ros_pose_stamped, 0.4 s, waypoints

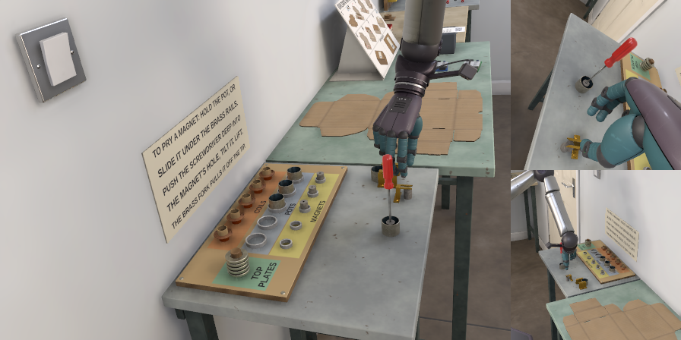R 443 -134 74, 1 1 -100, 21 98 1, 32, tips 15 23 124, 24 70 126, 6 70 126, -10 40 66, -22 39 60. Base. Camera 242 772 554, 46 -77 -44, -88 -44 -15
pose: {position: {x: 0.4431, y: -0.1345, z: 0.0740}, orientation: {x: 0.104, y: 0.995, z: 0.005, w: 0.003}}
gripper: {position: 0.0321}
thumb: {thumb_x: 0.0150, thumb_y: 0.0233, thumb_z: 0.1243}
index: {index_x: 0.0237, index_y: 0.0705, index_z: 0.1259}
middle: {middle_x: 0.0063, middle_y: 0.0703, middle_z: 0.1255}
ring: {ring_x: -0.0101, ring_y: 0.0402, ring_z: 0.0661}
little: {little_x: -0.0217, little_y: 0.0391, little_z: 0.0599}
base: {forward: 0.0000, left: 0.0000, turn_left: 0.000}

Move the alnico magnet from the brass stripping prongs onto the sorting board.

pose: {position: {x: 0.4415, y: -0.1487, z: 0.0542}, orientation: {x: -0.041, y: 0.999, z: -0.002, w: -0.004}}
gripper: {position: 0.0325}
thumb: {thumb_x: 0.0151, thumb_y: 0.0228, thumb_z: 0.1248}
middle: {middle_x: 0.0064, middle_y: 0.0699, middle_z: 0.1258}
ring: {ring_x: -0.0101, ring_y: 0.0403, ring_z: 0.0665}
little: {little_x: -0.0208, little_y: 0.0394, little_z: 0.0594}
base: {forward: -0.0003, left: -0.0004, turn_left: 0.000}
